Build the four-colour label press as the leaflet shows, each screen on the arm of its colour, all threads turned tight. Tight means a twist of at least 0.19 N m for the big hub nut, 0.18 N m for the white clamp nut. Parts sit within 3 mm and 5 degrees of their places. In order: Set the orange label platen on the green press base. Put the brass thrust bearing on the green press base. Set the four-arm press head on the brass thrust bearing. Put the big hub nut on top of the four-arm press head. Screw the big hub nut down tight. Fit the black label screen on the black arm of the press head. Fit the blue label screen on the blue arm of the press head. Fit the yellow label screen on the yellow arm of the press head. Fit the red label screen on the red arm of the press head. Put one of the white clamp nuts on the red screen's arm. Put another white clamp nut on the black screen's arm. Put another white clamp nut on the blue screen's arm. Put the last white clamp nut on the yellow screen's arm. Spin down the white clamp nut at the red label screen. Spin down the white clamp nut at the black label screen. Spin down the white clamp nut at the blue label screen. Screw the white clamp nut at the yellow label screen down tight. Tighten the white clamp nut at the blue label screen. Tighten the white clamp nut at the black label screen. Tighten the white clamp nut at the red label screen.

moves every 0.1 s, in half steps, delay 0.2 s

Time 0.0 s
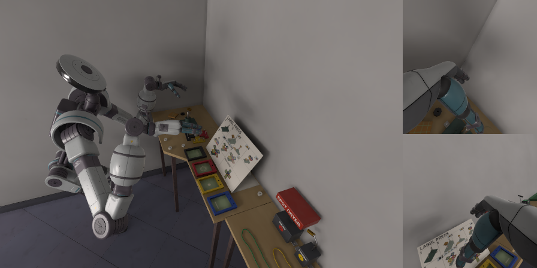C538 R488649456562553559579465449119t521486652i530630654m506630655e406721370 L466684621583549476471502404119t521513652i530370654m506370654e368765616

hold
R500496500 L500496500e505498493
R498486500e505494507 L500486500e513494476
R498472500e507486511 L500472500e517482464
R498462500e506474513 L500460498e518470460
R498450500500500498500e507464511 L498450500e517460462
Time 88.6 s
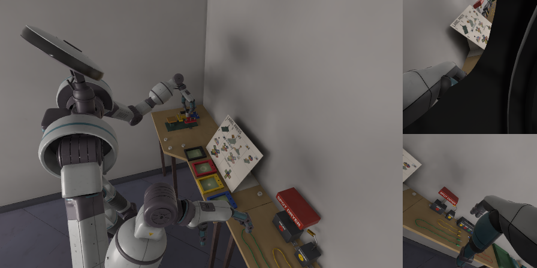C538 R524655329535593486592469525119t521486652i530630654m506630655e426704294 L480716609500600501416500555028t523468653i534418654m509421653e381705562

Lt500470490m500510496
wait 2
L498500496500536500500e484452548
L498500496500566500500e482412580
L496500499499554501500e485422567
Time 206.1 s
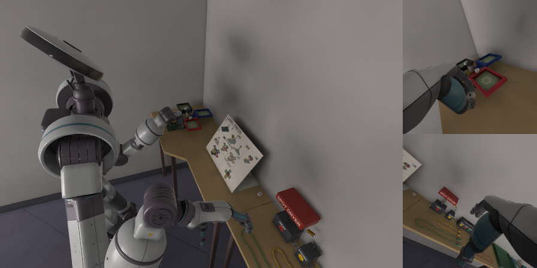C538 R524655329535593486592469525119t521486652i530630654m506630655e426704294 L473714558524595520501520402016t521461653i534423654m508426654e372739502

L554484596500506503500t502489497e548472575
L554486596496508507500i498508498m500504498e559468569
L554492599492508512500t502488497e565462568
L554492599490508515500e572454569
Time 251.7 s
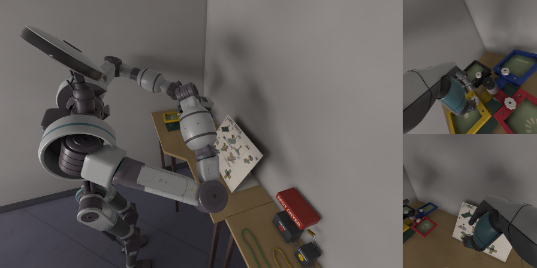C538 R502652498483592536589499545020t522530653i523587655m508554592e513667372 L462712603500600500499500400028t521466653i534418655m509418654e352629597

R478538606513496506500
R476544605515496508500e478540566
R475548603515496508500e475540561
R476554599513496506500e472542558
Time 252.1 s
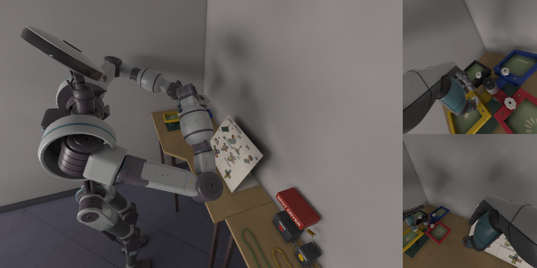C538 R495661523476587544588500548020t522530653i523587655m508554592e509674388 L462712603500600500499500400028t521466653i534418655m509418654e352629597

R476558596513496506500e466548556
R476564593515496508500e462552549
R474570589515496508500e457552545
R474578584513496506500e455554538
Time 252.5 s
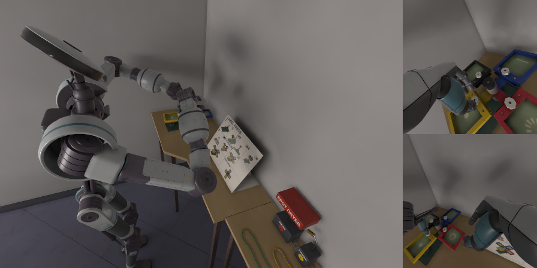C538 R490672541470582549586501551020t522530653i523587655m508554592e503683401 L462712603500600500499500400028t521466653i534418655m509418654e352629597

R475586577513496506500e454558531
R476594567515496508500e450562520
R476600557515498508500e448562510
R476606543515498508500e446564497
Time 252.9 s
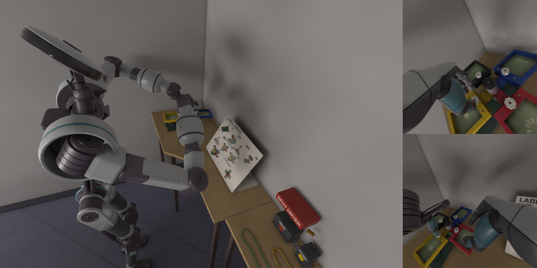C538 R484688558464576554584501554020t522530653i523587655m508554592e494694408 L462712603500600500499500400028t521466653i534418655m509418654e352629597

R478614528513498506500e445564486
R481608512512498505500e450560475
R486592501512498505500
R493562496507498504500
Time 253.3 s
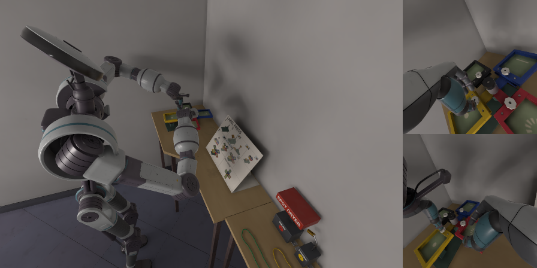C538 R478709565459570559583501556020t522530653i523587655m508554592e484705407 L462712603500600500499500400028t521466653i534418655m509418654e352629597

R498530496
hold
R501502499
hold
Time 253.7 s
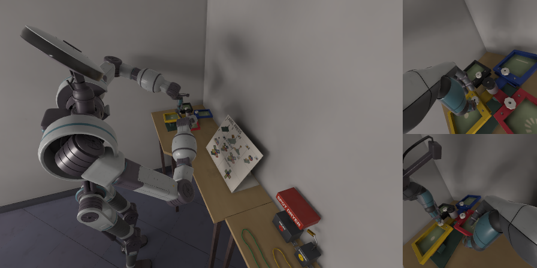C538 R477717565457567561582500557020t522530653i523587655m508554592e480709404 L462712603500600500499500400028t521466653i534418655m509418654e352628596

hold
hold
R503520503
R505540507
R505548507
